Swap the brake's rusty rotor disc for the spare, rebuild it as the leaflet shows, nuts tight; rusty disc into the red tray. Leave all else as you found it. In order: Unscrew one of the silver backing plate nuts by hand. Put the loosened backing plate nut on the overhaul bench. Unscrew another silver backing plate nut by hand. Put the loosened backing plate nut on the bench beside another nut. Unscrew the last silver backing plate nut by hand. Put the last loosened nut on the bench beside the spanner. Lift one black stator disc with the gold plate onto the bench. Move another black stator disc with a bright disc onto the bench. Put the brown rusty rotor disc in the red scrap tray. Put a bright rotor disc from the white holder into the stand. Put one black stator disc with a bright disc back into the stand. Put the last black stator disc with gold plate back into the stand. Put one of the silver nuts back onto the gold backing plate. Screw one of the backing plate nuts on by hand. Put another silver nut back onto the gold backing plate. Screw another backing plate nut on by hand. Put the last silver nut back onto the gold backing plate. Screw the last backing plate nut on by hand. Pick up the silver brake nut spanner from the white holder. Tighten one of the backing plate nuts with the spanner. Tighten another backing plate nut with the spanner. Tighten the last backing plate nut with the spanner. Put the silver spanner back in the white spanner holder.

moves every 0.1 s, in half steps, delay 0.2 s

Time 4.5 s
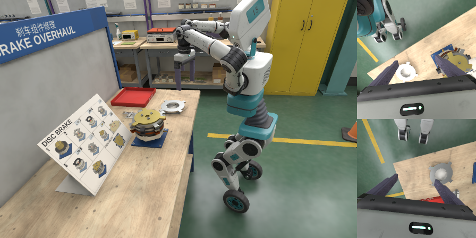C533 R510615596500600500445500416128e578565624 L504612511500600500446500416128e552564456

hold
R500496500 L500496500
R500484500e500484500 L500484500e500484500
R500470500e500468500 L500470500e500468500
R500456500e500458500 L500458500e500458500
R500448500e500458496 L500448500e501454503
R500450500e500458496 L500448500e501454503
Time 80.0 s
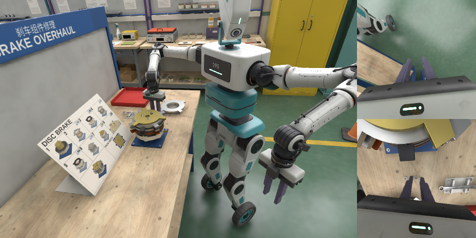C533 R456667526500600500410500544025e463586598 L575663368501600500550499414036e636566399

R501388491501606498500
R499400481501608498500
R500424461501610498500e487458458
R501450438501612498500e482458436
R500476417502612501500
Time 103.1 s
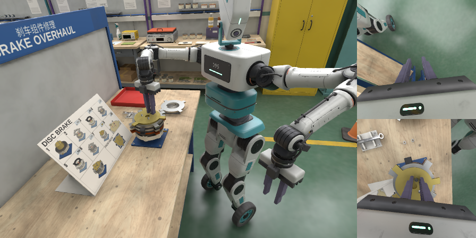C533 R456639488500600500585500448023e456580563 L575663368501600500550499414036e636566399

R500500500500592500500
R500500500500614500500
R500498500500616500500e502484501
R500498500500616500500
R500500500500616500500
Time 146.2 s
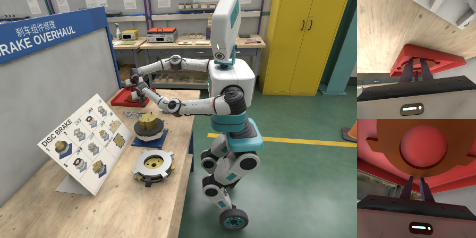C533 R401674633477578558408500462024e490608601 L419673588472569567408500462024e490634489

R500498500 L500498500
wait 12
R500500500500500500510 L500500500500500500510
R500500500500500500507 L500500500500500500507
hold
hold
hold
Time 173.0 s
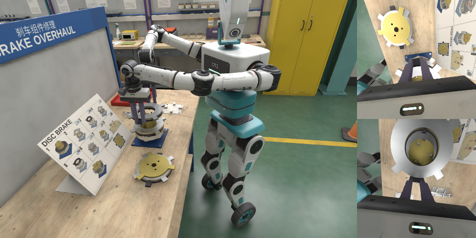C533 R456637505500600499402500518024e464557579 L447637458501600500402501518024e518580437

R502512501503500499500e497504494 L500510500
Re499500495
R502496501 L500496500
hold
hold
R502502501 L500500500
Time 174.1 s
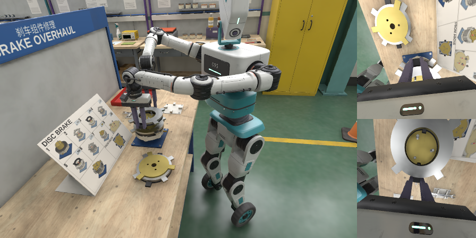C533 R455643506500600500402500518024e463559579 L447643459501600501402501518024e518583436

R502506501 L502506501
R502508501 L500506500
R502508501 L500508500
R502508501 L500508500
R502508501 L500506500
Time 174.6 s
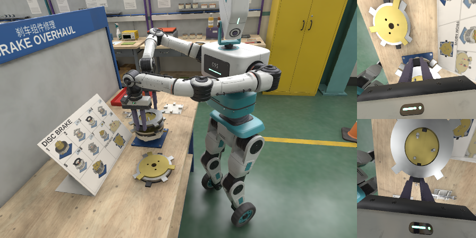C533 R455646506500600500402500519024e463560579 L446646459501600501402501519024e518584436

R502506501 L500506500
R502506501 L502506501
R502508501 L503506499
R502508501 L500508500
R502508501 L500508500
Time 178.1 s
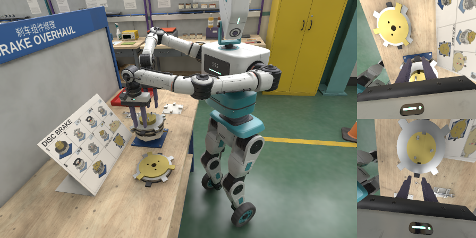C533 R456639506500600500402500518036e463558579 L447638457501600501402500518036e518581436

R522496390e505494392 L523496389
R524502387e510502388 L525502385
R523500384e519508388 L523500384
R523502384e526514388 L523500384
R523510384e533522392 L524510387
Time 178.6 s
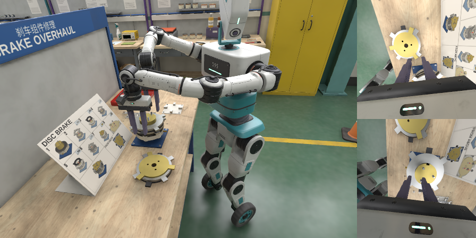C533 R461633480500600501402500518036e465554554 L452633430500600501402500519036e525579421

R522530390e537536397 L523530393
R517558408e533550411 L518558409
R508588438e520558438 L512586440
R503606467497498501500e506560462 L505606471
R498612487 L502610492
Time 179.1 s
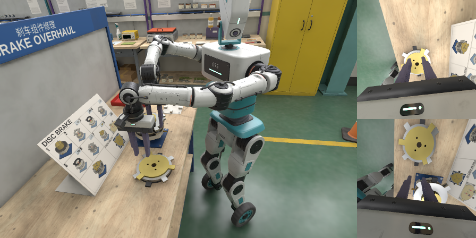C533 R467639451501600501402500518036e473563524 L457639401500600501402500519036e531582412

R498598496 L500596500
R498570499 L499568502
R498542499 L499540502
R499518502 L501516503
hold
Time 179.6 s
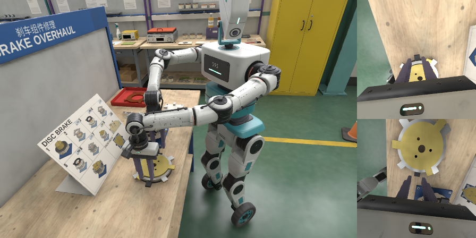C533 R467665446501600501402501518036e474577518 L458665397501600501402501519036e532594411

hold
hold
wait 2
R498500499 L498500499
hold
hold
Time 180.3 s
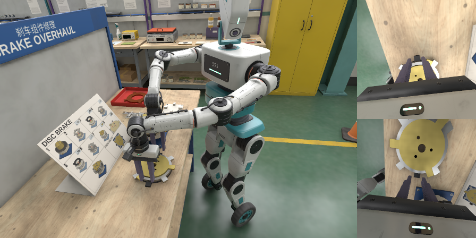C533 R467667446500600500402500517036e474579518 L458667398500600500402500519036e532596411

hold
R501512498 L498512499
R500526496 L498526499500498500500
R499534497 L500534500
R499530497 L500532500
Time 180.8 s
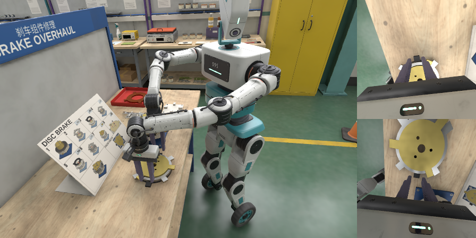C533 R467668446500600500402500518036e474579517 L458668397500600500402500519036e531596411

R499526497 L502528501
R499520497 L501522503
R499512497 L499512502
hold
R500500500 L500500500
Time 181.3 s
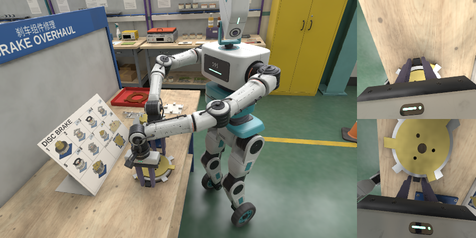C533 R467676445500600500402500517036e475585515 L458676398501600500402500518036e531600413

R500500500500500500464 L501500498499500502464
hold
hold
hold
hold
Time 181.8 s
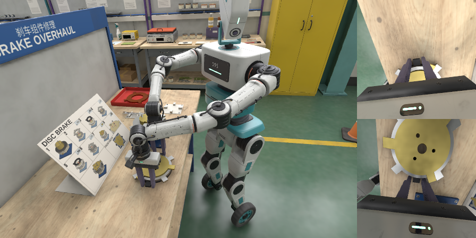C533 R467676445500600500402500517036e475585515 L458676398500600500402500518036e532600412

hold
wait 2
R502486501 L500488500
R502472501 L500474500e496482495
R500454500 L500454500e498470492
R500444500499500502500 L500442500
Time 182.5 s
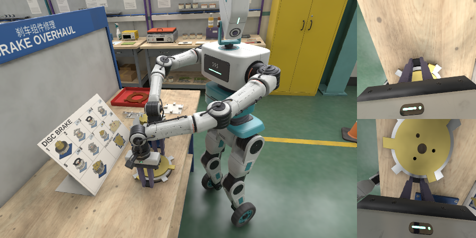C533 R467676445501600500402500518024e475585516 L458676398500600500402500518024e532600412

R500446500 L500446500
R500462500 L500462500
R500478500 L500478500
hold
L502494501498500499500
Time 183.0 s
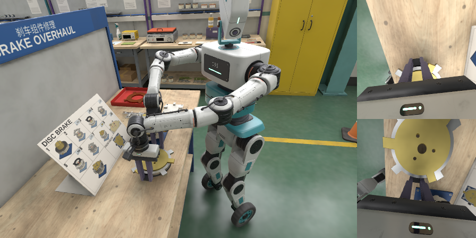C533 R467666445500600501402500518024e475578517 L458666398500600500402500518024e532594410

L500494500
hold
R502494501499500502500
R502494501
hold
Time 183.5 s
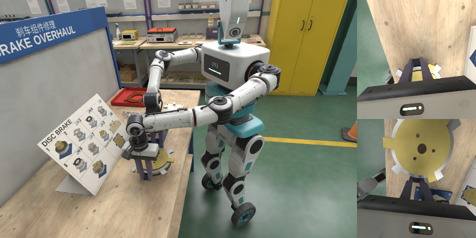C533 R467665445501600500402500518024e475578517 L458665398500600500402500518024e532594410

R502490501 L502492501
R502480501 L502480501
R502464501 L502464501
R502442501 L502442501
R501424503 L501426503
R500410504 L500410504
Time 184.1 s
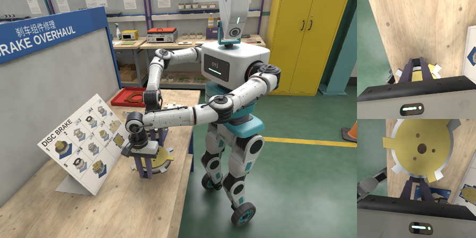C533 R467661445500600501402500518024e474576517 L458661398500600500402500518024e532593410

R498402511 L498402511
R494406531 L495406529
R490418552 L490418552
R486442575e473452574 L486442575e488470521
R485466590e469460589 L483466589e484480523
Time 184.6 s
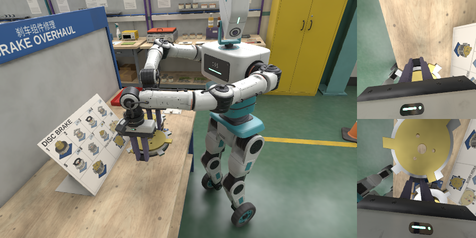C533 R466638449500600500402500518024e474565522 L457638402500600500402500518024e531582411

R483484601e468474595 L481484600e480492526
R482490603e472482597 L479490604e478496534
R480494606e478488598 L478494605e474500541
R480494606e483492597 L478494605e473498547
R482494603e490496593 L480494602e474498549
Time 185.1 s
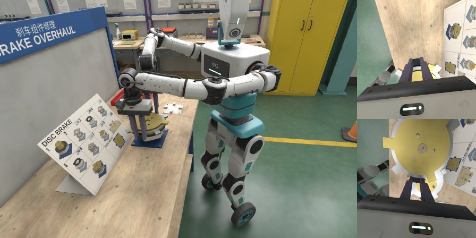C533 R461633474499600499402500518024e466555546 L452633427501600500402501518024e526578418

R486494596503502499500e495500588 L481496596e475496555
R487496583e501504574 L484498583499502502500e478498550
R489502567e502506561 L486502568e484500544
R492518549e501510542 L490516550e488508528
R494532534e497516526 L494532534e494516518
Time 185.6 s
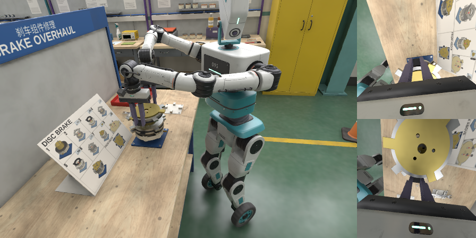C533 R456633500499600500402499519024e464555572 L447633453501600500402501518024e519578433

R499532518e497516510 L497532517e498518503
R501520505e497508498 L500520504e499512497
R504506500501500498500e499502495 L503506499e501504494
R503498499e499500497 Le502498497
R502494501501500498500e499500497
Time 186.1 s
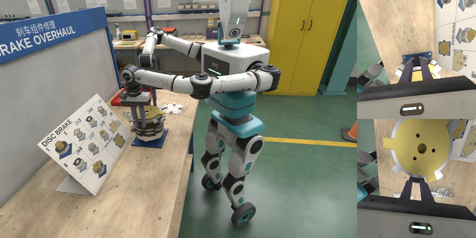C533 R455641506500600500402500519024e463559579 L446641459501600500402501519024e517582437

Re501498498
hold
hold
hold
hold
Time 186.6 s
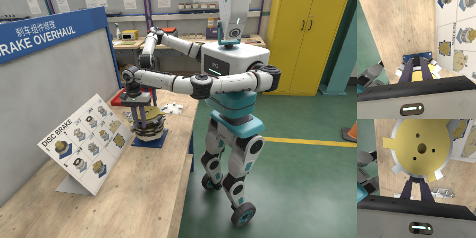C533 R455641506500600500402500519024e463559579 L446641459501600500402501518024e517582437

hold
R504494500 L502492501
hold
R503494502
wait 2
R502498501 L501496498
R502502501 L501500498
R502504501 L501504498
R502506501 L502504501
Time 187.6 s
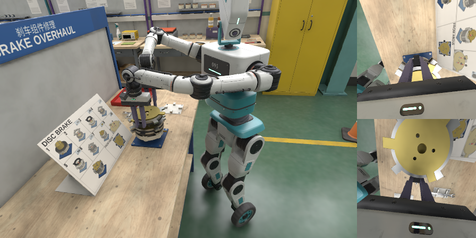C533 R455641506500600500402500519024e463559579 L446641459501600499402501519024e517582437

R503506502 L502504501
R503504502 L502504501
R502504501 L500504500
R502506501 L501504498
R502506501 L501504498
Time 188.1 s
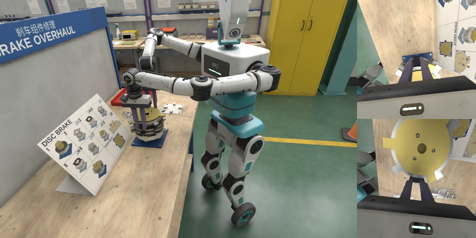C533 R456644506500600500402500519024e463560579 L446644459501600499402501519024e518584436

R503504502 L502502501
R503504502 L502502501
R502504501 L502504501
R502502501 L500502500
hold
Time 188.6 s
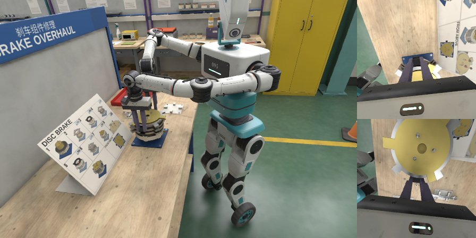C533 R456647506500600500402500519024e462561578 L446647459501600499402501519024e518586436

hold
R500494500
hold
hold
hold
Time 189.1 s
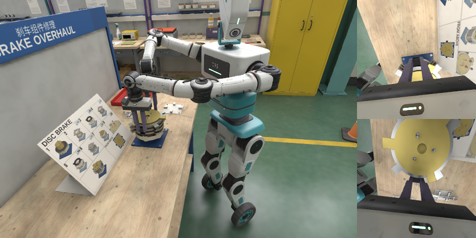C533 R455647506500600500402500519024e462561578 L446647459501600500402501518024e518586436

R500494500
hold
hold
hold
hold
R502500501500500500512 L502502501500500500512
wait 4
R500500500
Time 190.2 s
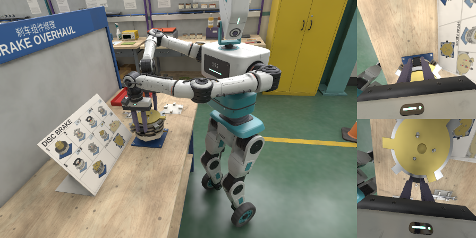C533 R455647506500600500402500519036e462561578 L447648459500600500402501518036e518586436

R500492500 L499488497
R502474501 L498468492
R504460505 L504452486500498500500
R507454511 L511446481500496500500
R519464527500500500494 L529456470500488500500
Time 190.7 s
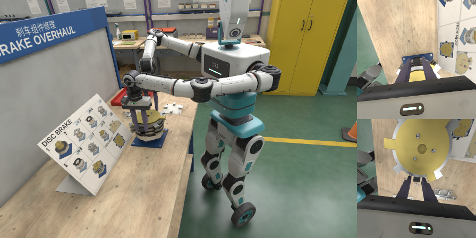C533 R456645506500600500402500519036e462561578 L446645458500600500402501518036e518585436

R530482548 L553476457500478500500
R539506564500500500489 L575492446500470500500e556506396
R544528572e518514568 L590496437500466500500
R536554558 L599496433501462498500
R520582533 L602496432501460498500
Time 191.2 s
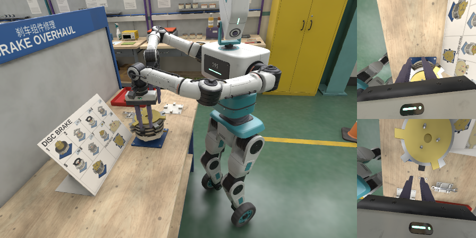C533 R462638515500600500402500519025e466559590 L457636448500600499400500503036e525582420

R507602511 L601498429502460497500e588506419
R501606503 L601496429502460497500e598488427
R500590500 L603496430501460498500e604486436
R502562501 L602496432501460498500e602498448
R500532500 L600496431501460498500e603502458
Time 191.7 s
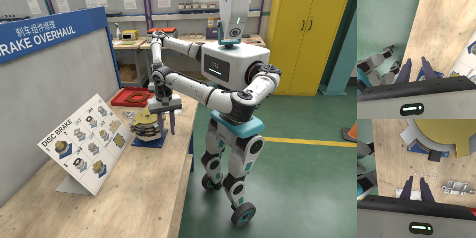C533 R467661524500600500402500519025e465568594 L483634429499600500406499467036e549583395

R498512499 L601496429501460498500e608504466
R500502500e499506502 L603496430501460498500e612502475
L602496432502460497500
L596496433500462496500
L590494437499466497500
